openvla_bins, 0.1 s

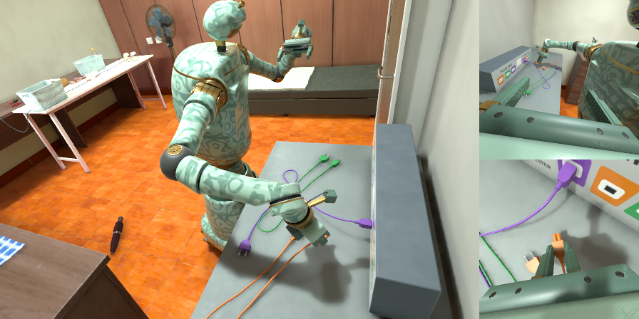R 211 205 722, 54 57 63, 42 46 -78, 20. L 225 -429 1140, -31 73 -60, -92 -7 39, 110. Base. Camera 1465, -18 -80 -57

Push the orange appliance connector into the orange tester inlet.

132 127 125 131 138 136 0 128 128 128 128 128 128 255 128 128 128
